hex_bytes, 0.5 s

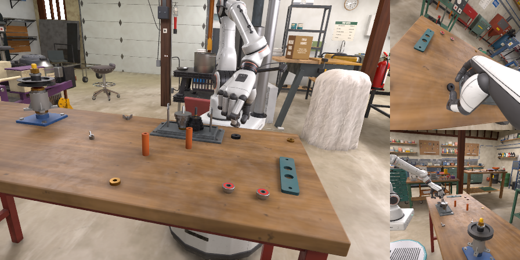R 171 292 842, -1 100 -1, -53 -1 -85, 18, tips 24 39 155, 24 95 156, 9 62 105, -14 57 94, -30 55 85. Base. Camera 334, 2 35 94, 100 -5 0

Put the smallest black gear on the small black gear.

7F38A9A138197F7804DD9800800800800800800800800800800800800800800800800800800
